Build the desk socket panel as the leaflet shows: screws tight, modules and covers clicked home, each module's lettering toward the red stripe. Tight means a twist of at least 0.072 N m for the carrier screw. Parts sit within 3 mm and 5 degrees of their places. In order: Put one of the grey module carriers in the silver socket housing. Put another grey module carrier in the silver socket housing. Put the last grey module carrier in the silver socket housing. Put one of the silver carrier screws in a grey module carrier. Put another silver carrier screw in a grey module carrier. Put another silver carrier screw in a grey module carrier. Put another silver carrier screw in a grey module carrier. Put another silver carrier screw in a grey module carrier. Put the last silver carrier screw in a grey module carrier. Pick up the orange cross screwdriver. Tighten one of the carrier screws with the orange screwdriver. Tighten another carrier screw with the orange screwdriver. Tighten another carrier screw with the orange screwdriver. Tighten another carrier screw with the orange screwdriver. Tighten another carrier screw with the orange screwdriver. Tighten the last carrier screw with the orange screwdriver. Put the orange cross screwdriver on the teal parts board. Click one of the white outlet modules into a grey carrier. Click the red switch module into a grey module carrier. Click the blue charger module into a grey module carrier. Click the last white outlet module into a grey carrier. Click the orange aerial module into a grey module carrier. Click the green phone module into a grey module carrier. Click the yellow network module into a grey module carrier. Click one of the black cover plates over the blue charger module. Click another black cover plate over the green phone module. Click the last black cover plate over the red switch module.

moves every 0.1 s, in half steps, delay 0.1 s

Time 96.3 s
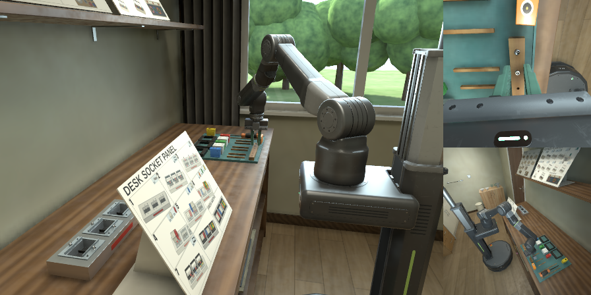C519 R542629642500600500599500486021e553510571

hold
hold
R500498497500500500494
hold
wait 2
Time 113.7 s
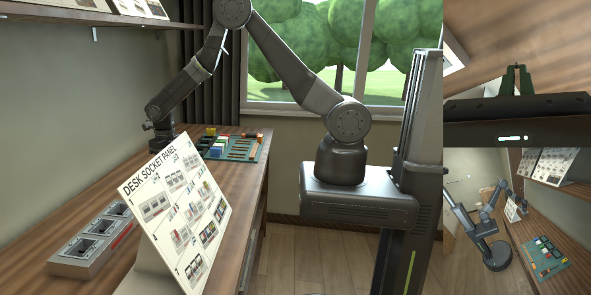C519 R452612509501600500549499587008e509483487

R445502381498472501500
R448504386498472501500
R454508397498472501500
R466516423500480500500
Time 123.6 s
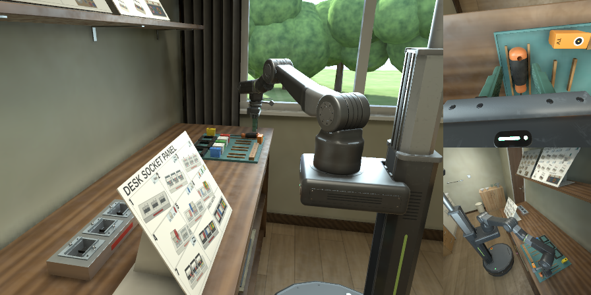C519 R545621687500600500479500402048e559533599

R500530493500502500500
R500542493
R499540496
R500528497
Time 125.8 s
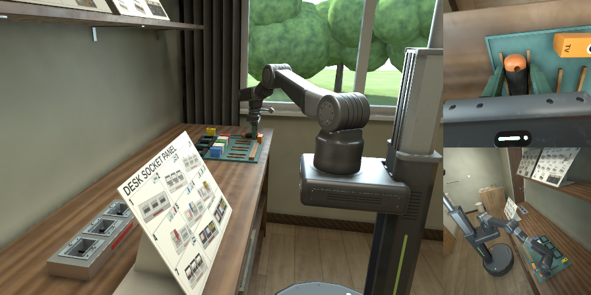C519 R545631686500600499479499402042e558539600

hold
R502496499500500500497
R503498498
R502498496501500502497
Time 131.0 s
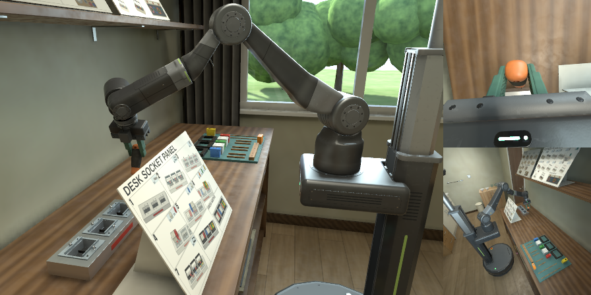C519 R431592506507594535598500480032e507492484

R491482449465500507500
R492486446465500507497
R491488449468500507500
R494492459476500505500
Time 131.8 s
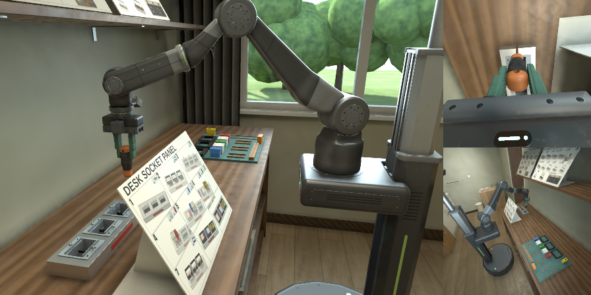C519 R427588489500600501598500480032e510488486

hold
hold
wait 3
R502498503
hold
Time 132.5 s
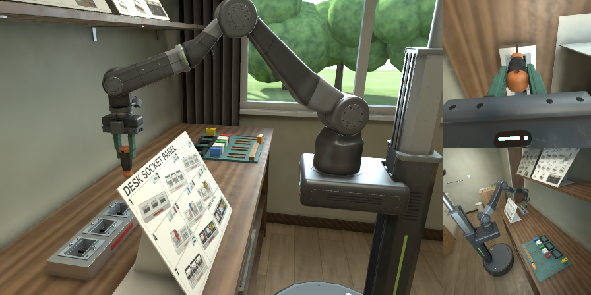C519 R427588489500600500598500480032e510488486

R502498503498500501500
hold
hold
R503498500500500500490
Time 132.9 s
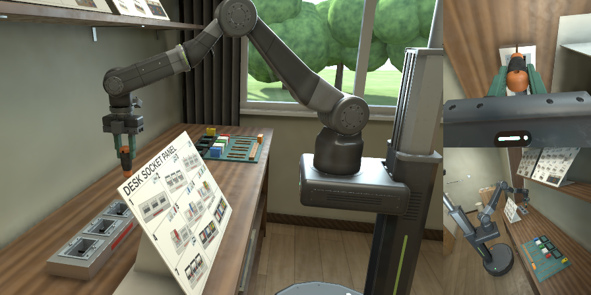C519 R427589489500600500598500480032e510487486

R502496503500500500490
R503484508500500500490
R504470509500498500500
R506452501500490500500
R507444490500478500500
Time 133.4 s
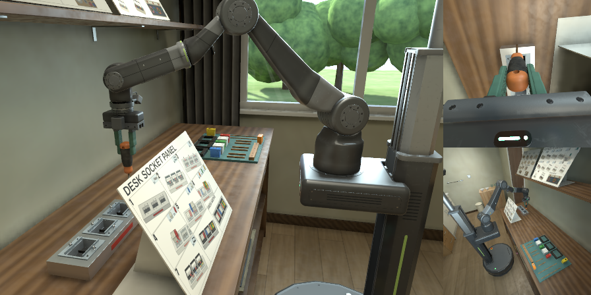C519 R428584490500600500598500482031e511486487

R511462469500450500500
R515488451500424500500
R516502442500412500500
R516502445500412500500
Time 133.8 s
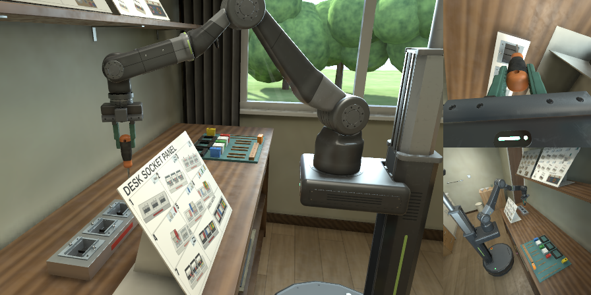C519 R430578482500600500597500525031e515483484

R515502451500420500500
R514504459498434501500
R507502477498462501500
R502498493500486500500
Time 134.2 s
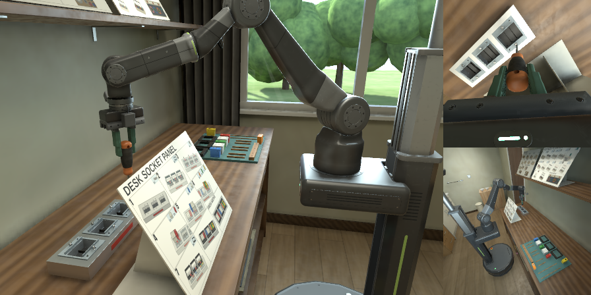C519 R433580472500600500569500572031e517482478

R501496502500498500500
hold
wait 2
R502504503
R502510503
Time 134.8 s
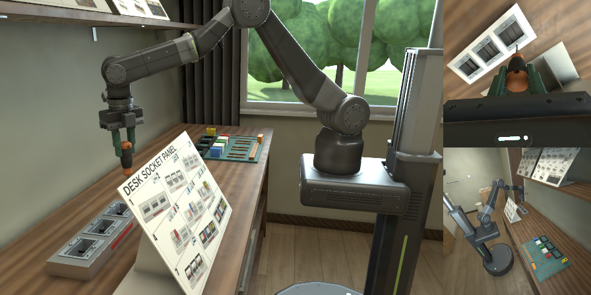C519 R432579471500600500568500574031e517482478

R502510503
R503508500500508500500
R503506500500548500500
R501504502500592500500
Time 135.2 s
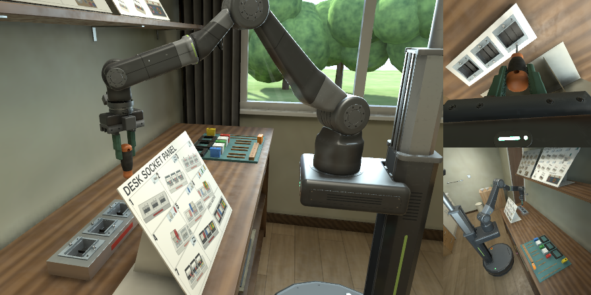C519 R432582471500600500573500568031e516483478

R501504502500614500500
R501504502500618500500
R501504502500618500500
R501504502500618500500
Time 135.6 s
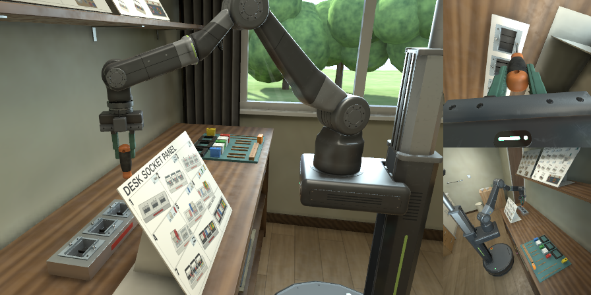C519 R432582471500600500600500503031e516483478

R501504502500618500500
R502502503500618500500
R502502503500618500500
R502502503500616500500
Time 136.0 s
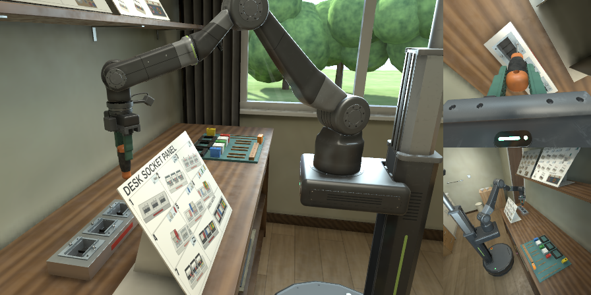C519 R432582471500600500565500424031e516483478

R502502503500616500500
R502502503500618500500
R502502503500618500500
R502502503500618500500
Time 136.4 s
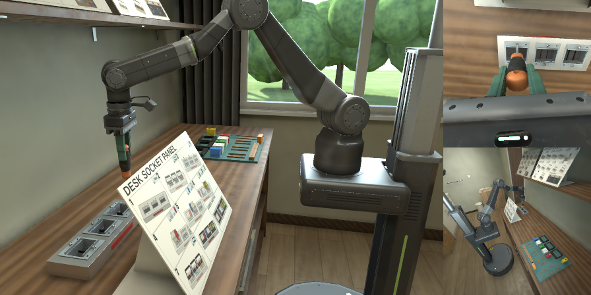C519 R432582472500600500482500402031e516483478

R504502505500618500500
R505502504500618500500
R505502504500618500500
R504502502500616500500
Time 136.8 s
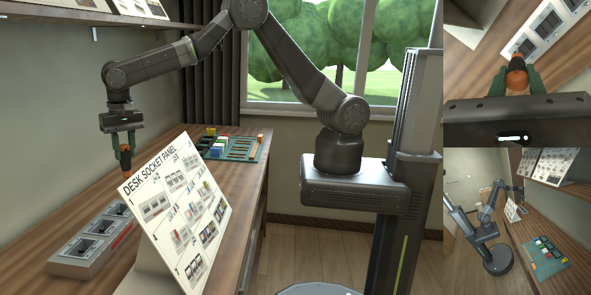C519 R432582472500600500407500462031e516483478

R504502502500616500500
R506502501500618500500
R506502501500618500500
R503502500500610500500
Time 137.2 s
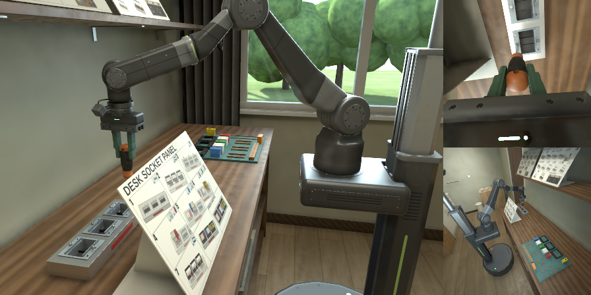C519 R432582472500600500408500538031e516483478

R503502500500568500500
R503502500500524500500
hold
hold
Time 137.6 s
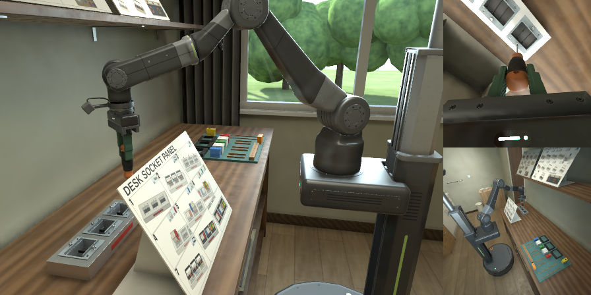C519 R432582472500600500439500579031e516483478

R501496502
R501490502500492500500
R501490502500450500500
R501492502501406502500
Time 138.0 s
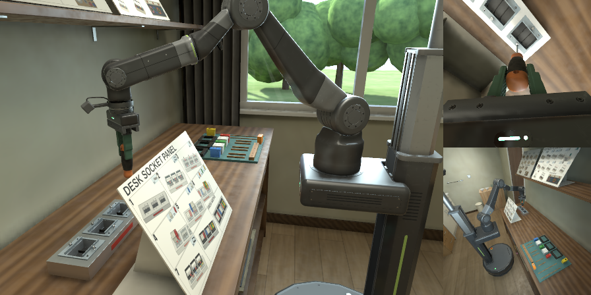C519 R432581472500600500434500575031e516483478

R501496502500388500500
R501498502500384500500
R501498502500384500500
R503498500500384500500
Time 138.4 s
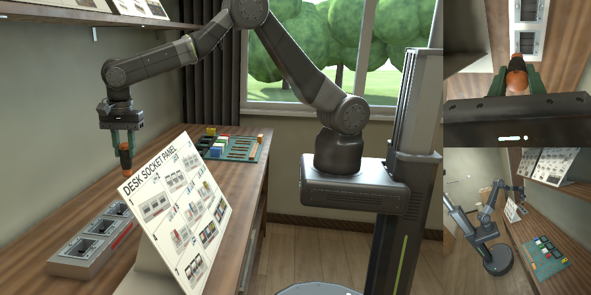C519 R432581472500600500400500500031e516483478

R503498500500384500500
R501498502500382500500
R501496502500382500500
R503498500500384500500
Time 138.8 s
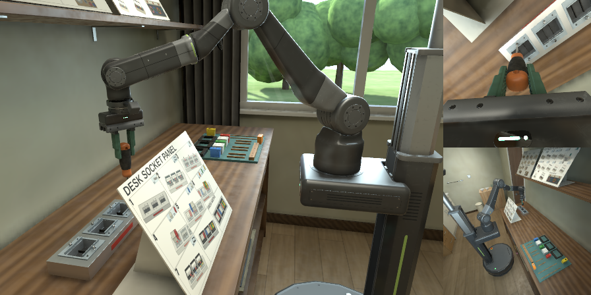C519 R432581472500600500437500422031e516483478

R503498500500384500500
R503498500500384500500
R503498500500384500500
R503498500500382500500
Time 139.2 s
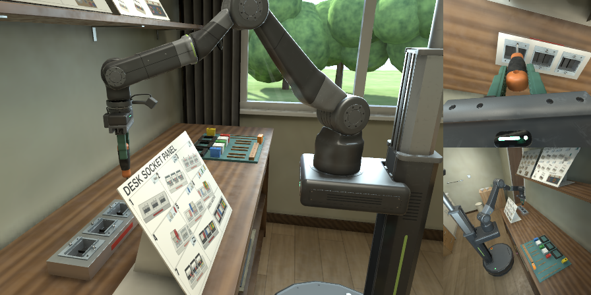C519 R432581472500600500520500402031e516483478

R504498499500382500500
R504496499500384500500
R504496502501384502500
R502498503501384502500
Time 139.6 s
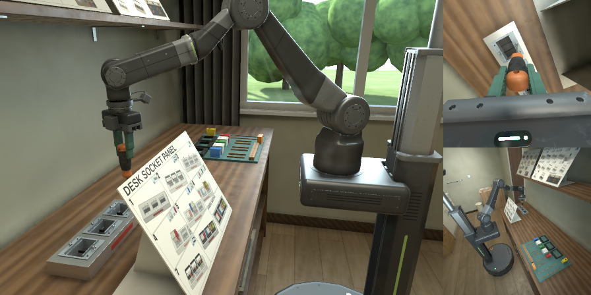C519 R432581471500600500589500454031e516483478

R504498502500382500500
R504498502500382500500
R504496502500384500500
R502498503500392500500
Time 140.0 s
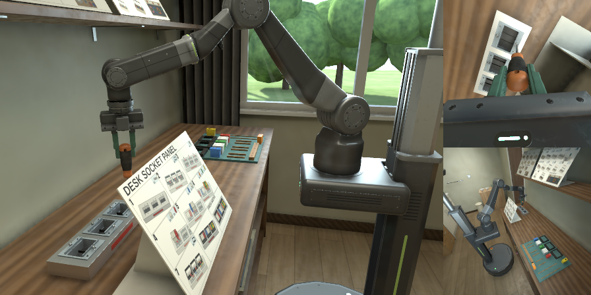C519 R432581471500600500592500540031e516482478

R501504502500432500500
R501510502500484500500
R503506500500546500500
R504504502500594500500
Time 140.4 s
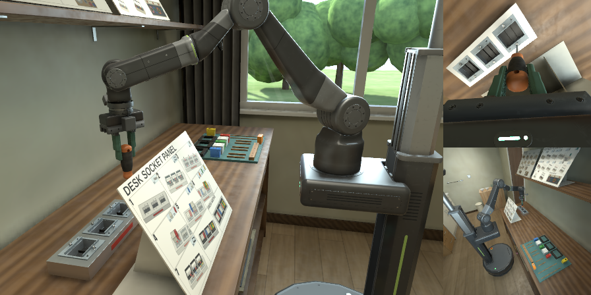C519 R432582471500600500573500569031e516483478

R501502502500614500500
R501502502500618500500
R501502502500618500500
R501502502500618500500
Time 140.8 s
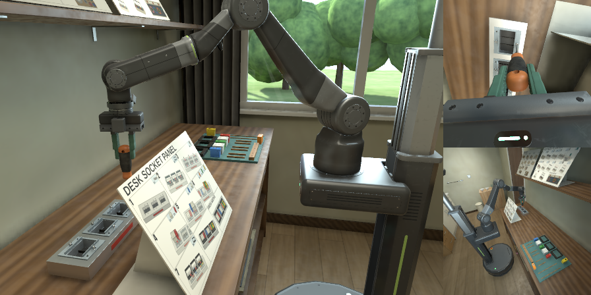C519 R432582471500600500600500491031e516483478

R501502502500618500500
R502502503500618500500
R502502503500618500500
R502502503500618500500
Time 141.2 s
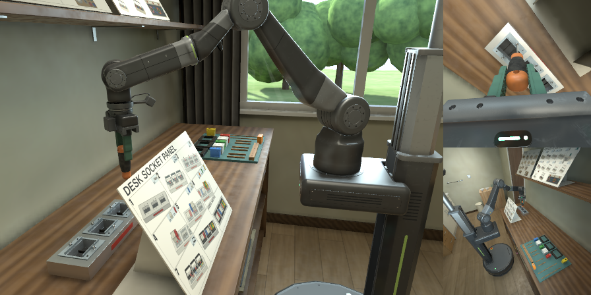C519 R432582471500600500556500417031e516483478

R502502503500618500500
R502502503500620500500
R502502503500620500500
R502502503500618500500
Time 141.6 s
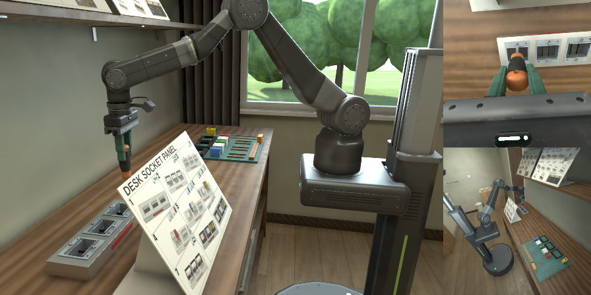C519 R432582472500600500471500404031e516483478

R502502503500618500500
R502502503500618500500
R504502502500618500500
R505502504500618500500
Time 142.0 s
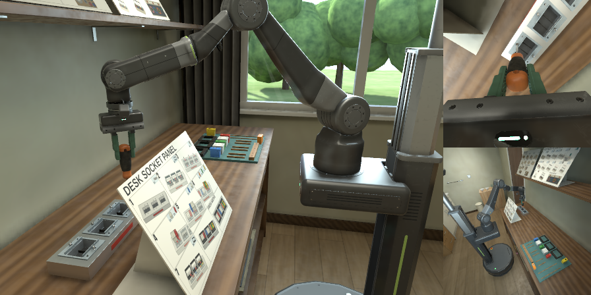C519 R432582472500600500407500462031e515484478

R504502502500618500500
R504502502500618500500
R506502501501618502500
R506502501501610502500
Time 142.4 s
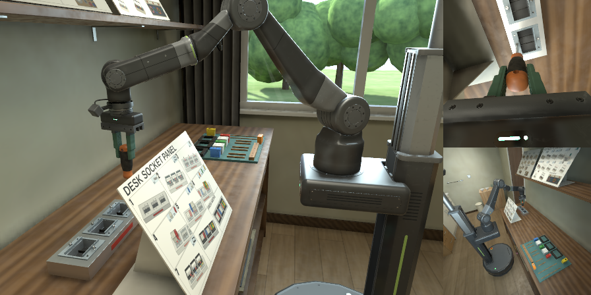C519 R432582472500600500418500557031e516483478

R504502502500570500500
R501502502500526500500
hold
hold
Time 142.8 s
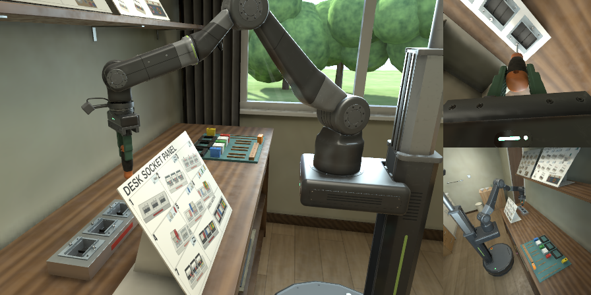C519 R432582472500600500439500579031e516483478

R504496502
R504490502500492500500
R501488502500452500500
R501492502500406500500
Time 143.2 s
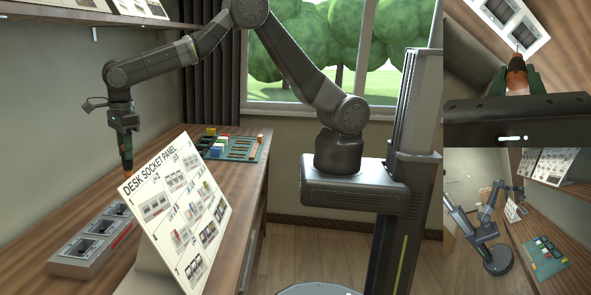C519 R432581472500600500434500575031e516483478

R501498502500386500500
R501498502500384500500
R501498502500384500500
R501498502500384500500
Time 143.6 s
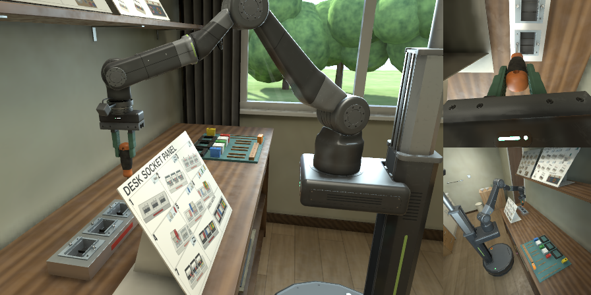C519 R432581472500600500400500500031e516483478

R500498500500384500500
R500498500500384500500
R503498500500384500500
R503498500500382500500
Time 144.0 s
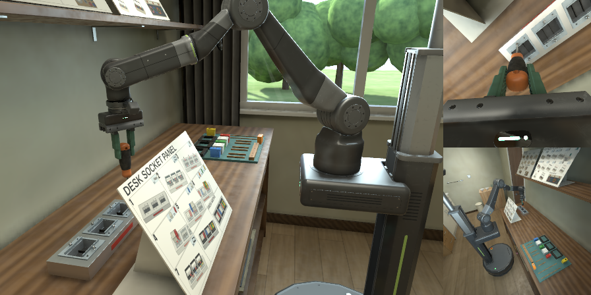C519 R432581472500600500437500423031e516483478

R503496500500382500500
R503496500500384500500
R503498500500384500500
R503498500500382500500
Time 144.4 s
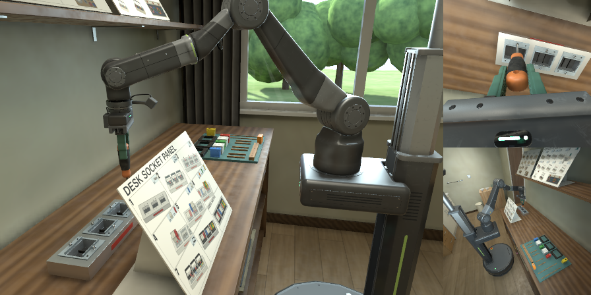C519 R432581472500600500520500402031e516483478

R503498500500382500500
R504498502500384500500
R504498502500384500500
R504496502500384500500
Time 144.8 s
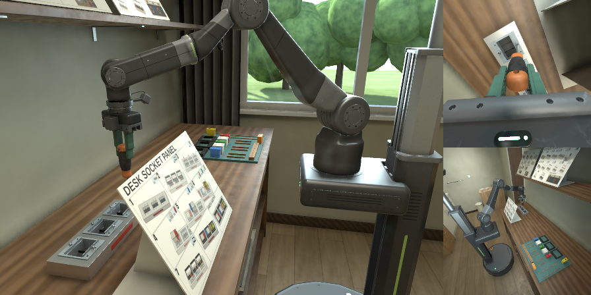C519 R432581471500600500589500454031e516483478

R504496502500384500500
R504498502500382500500
R504498502498382501500
R504498502498392501500
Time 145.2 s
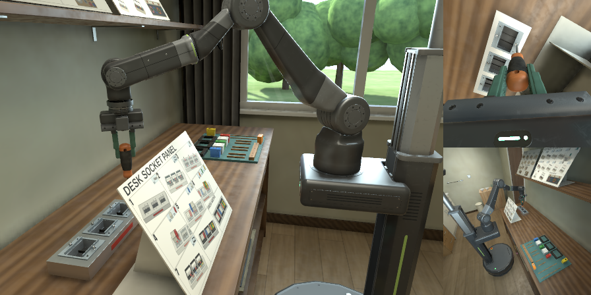C519 R432581471500600500591500540031e516483478

R502504503501434502500
R501510502501484502500
R503508500500544500500
R501504502500594500500
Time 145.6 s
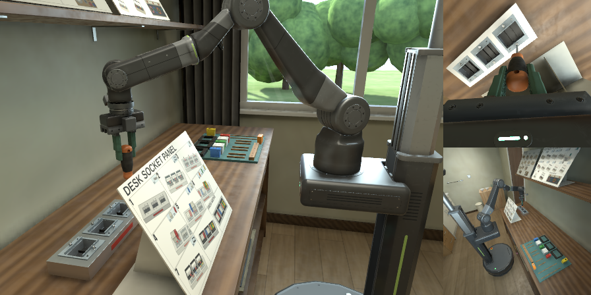C519 R432582471500600500573500569031e516483478

R501502502500614500500
R501502502500618500500
R501502502500620500500
R501502502500620500500
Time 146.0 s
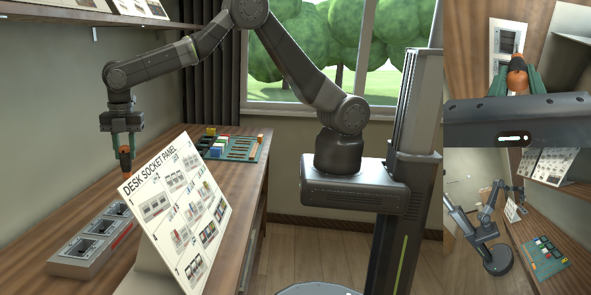C519 R432582471500600500598500480031e516483478

R501502502500618500500
R501502502500618500500
R502502503500618500500
R502502503500618500500
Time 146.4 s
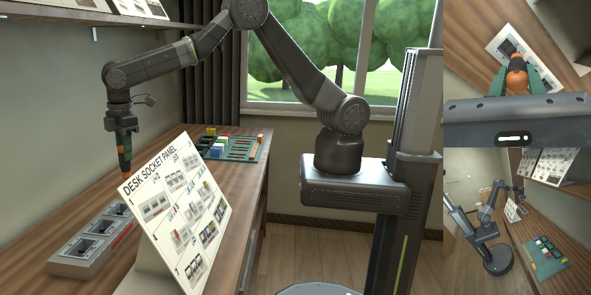C519 R432582471500600500556500417031e516483478

R502502503500620500500
R502502503500620500500
R502502503500618500500
R502502503500618500500
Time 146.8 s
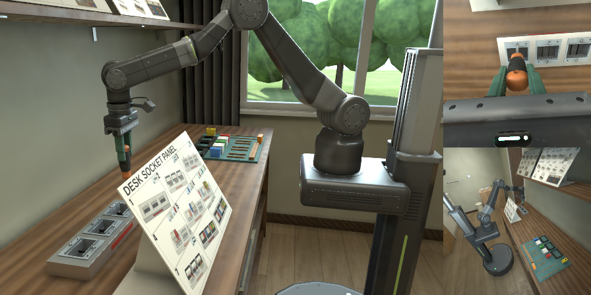C519 R432582472500600500471500404031e516483478

R502502503500620500500
R502502503500620500500
R505502504498618501500
R505502504500618500500
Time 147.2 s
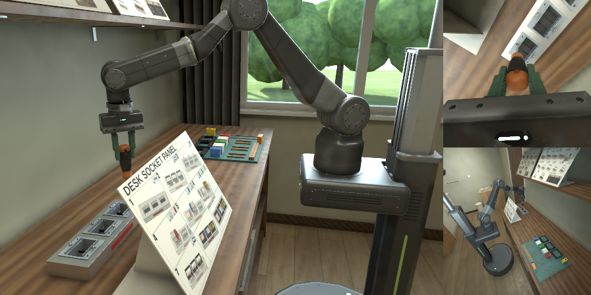C519 R432582472500600500408500462031e515484478

R504502502500620500500
R503502500500620500500
R504502502500618500500
R503502500500610500500
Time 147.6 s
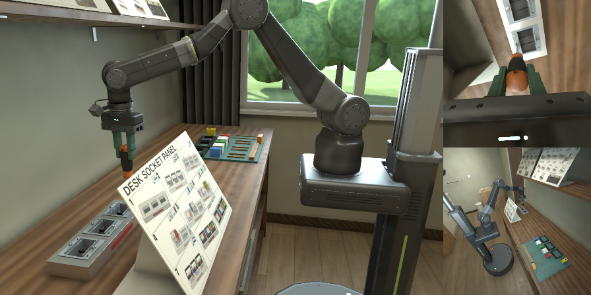C519 R432582472500600500412500548031e516483478

R503502500501570502500
R503502500501526502500
hold
hold
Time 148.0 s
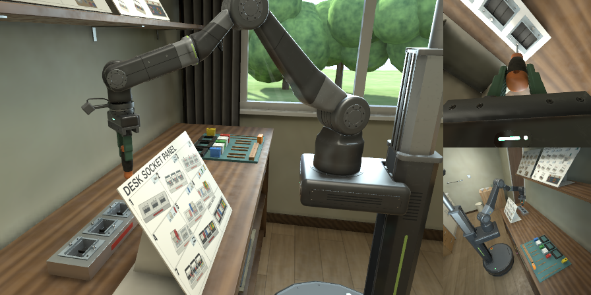C519 R432582472500600500439500579031e516483478

R501496502
R501490502500492500500
R501488502500452500500
R503492500501408502500
R503498500501388502500
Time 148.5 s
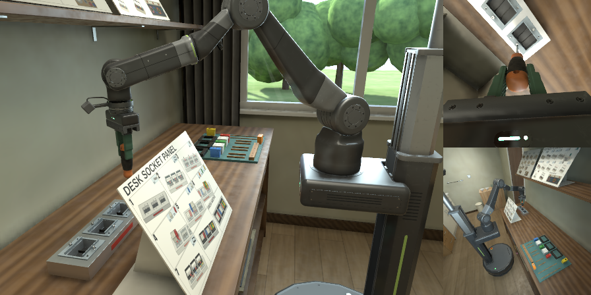C519 R432581472500600500427500569031e516483478

R501498502500384500500
R501498502499382498500
R501498502500382500500
R501498502500384500500
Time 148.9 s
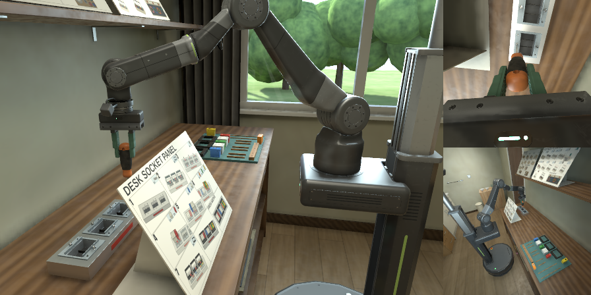C519 R432581472500600500401500489031e516483478

R503496500500384500500
R503498500500384500500
R503498500500384500500
R503498500500382500500
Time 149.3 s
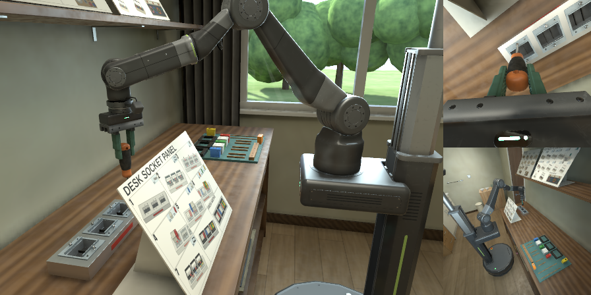C519 R432581472500600500446500416031e516483478

R503498500500382500500
R503498500500384500500
R503498500500384500500
R503498500501384502500
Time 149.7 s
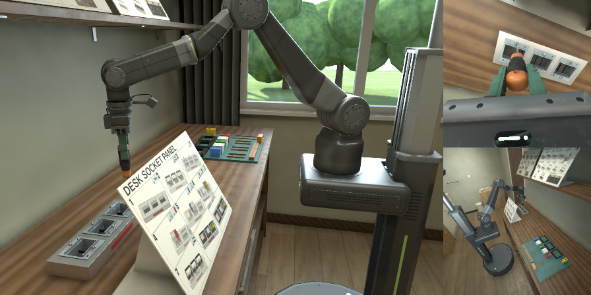C519 R432581471500600500531500405031e516483478

R504496502501384502500
R504496502500382500500
R502498503500382500500
R502498503500384500500
